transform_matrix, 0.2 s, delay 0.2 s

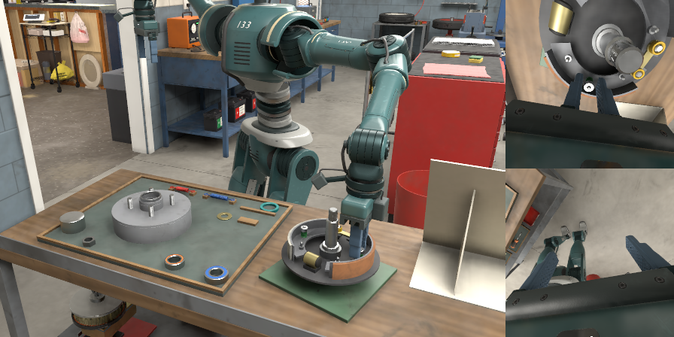R 302 -286 1188, 0 0 -100, 0 -100 0, 110. L 244 715 955, 0 0 -100, -88 -48 0, 23. Base. Camera 810 1270 1444, -47 -79 -39, -86 51 0
right matrix: 1.000 0.000 0.000 0.302 0.000 -1.000 0.001 -0.286 0.000 -0.001 -1.000 1.188; gripper: 0.110
left matrix: 0.482 -0.876 0.001 0.244 -0.876 -0.482 -0.002 0.715 0.002 0.000 -1.000 0.955; gripper: 0.023
base: 0.000 0.000 0.000

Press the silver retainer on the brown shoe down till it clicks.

right matrix: 1.000 0.000 0.000 0.302 0.000 -1.000 0.000 -0.286 0.000 0.000 -1.000 1.188
left matrix: 0.482 -0.876 0.002 0.242 -0.876 -0.482 -0.002 0.720 0.002 -0.001 -1.000 0.969
